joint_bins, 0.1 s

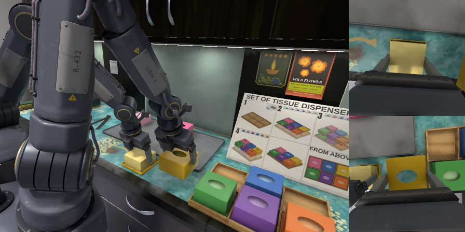R joints -46 14 -64 132 5 13 -24, 391 -283 109, 41 1 -91, 2 -100 0, 100. L joints -69 58 -28 103 -4 28 53, 388 -105 39, 27 1 -96, 1 -100 -1, 86. Torso joints 526. Base. Camera -81 -565 462, 78 51 -36, 55 -83 3

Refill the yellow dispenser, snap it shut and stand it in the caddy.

128 128 128 128 128 128 128 199 128 128 128 128 128 128 128 255 128 128 128 128
